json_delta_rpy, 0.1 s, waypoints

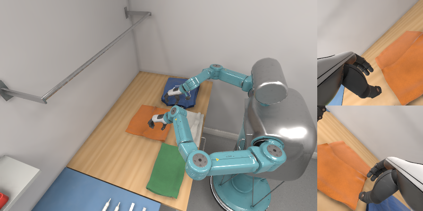R 631 -125 926, 14 -1 -99, 99 0 14, 44, tips 15 17 124, 21 76 125, 4 76 125. L 652 114 928, 14 0 -99, -99 1 -14, 44, tips 15 -17 124, 21 -76 125, 4 -76 125. Base. Camera 395 701 1730, 27 -67 -69, -95 -32 -6

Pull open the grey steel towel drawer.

{"right": {"position": {"x": -0.3, "y": -0.5, "z": 1.1}, "rotation": {"roll": -0.1, "pitch": 0.2, "yaw": 0.3}, "grip": 0.47, "thumb": {"thumb_x": -0.2, "thumb_y": 0.1, "thumb_z": 0.0}, "index": {"index_x": -0.9, "index_y": 1.5, "index_z": 0.1}, "middle": {"middle_x": 0.0, "middle_y": 0.9, "middle_z": 0.7}}, "left": {"position": {"x": 0.1, "y": 0.3, "z": 0.7}, "rotation": {"roll": 0.1, "pitch": 0.2, "yaw": -0.2}, "thumb": {"thumb_x": -0.1, "thumb_y": 0.5, "thumb_z": 0.0}, "index": {"index_x": -0.2, "index_y": -0.4, "index_z": -0.1}, "middle": {"middle_x": -0.1, "middle_y": -0.2, "middle_z": 0.1}}, "base": {"forward": -81.1, "left": 18.2, "turn_left": -0.1}}
